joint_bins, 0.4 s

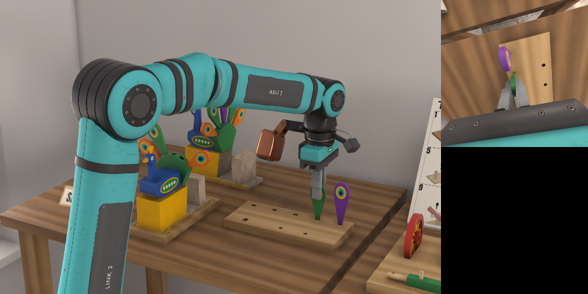R joints 26 8 98 0 74 -105, 663 -291 87, 0 0 -100, -98 19 0, 8. Base. Camera -848 -605 745, 89 32 -34, 34 -94 -1

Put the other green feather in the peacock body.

128 127 124 128 133 128 0 128 128 128
